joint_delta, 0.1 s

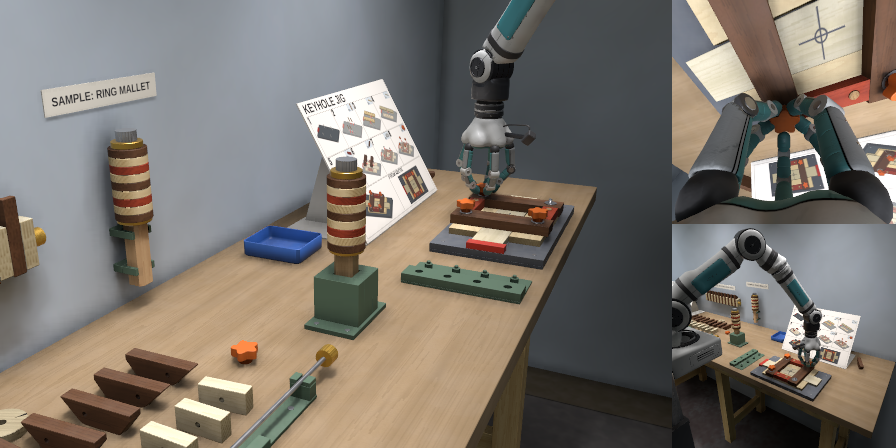R joints 34 46 96 0 38 -49, 526 -310 910, -1 0 -100, 96 27 -1, 29, tips 0 -17 145, 17 -5 146, 11 16 147, -18 24 142, -18 -4 146. Torso joints 777. Base. Camera 181 1109 1309, 42 -85 -32, -90 -44 -1

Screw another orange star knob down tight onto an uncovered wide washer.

R500499501500497770480t500516490i476507484m483476481r506492496l526505483 B500500500
